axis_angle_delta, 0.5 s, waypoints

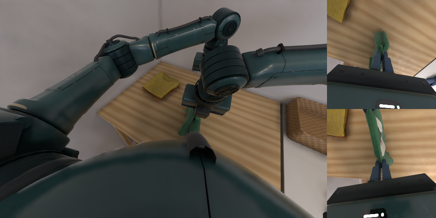R 346 -41 975, 34 -3 -94, -8 -100 0, 7. L 490 -52 972, 0 -1 -100, -7 -100 1, 7. Base. Head 14 53. Camera 102 18 1276, 59 15 -79, 25 -97 0

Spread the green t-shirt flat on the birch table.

right position: 0.1 1.6 -0.2; rotation: 0.86 -0.33 -0.38 0.1; gripper: 0.7
left position: 0.1 1.6 -0.2; rotation: 0.44 0.19 -0.88 0.1; gripper: 0.7
base: 0.0 0.0 0.0
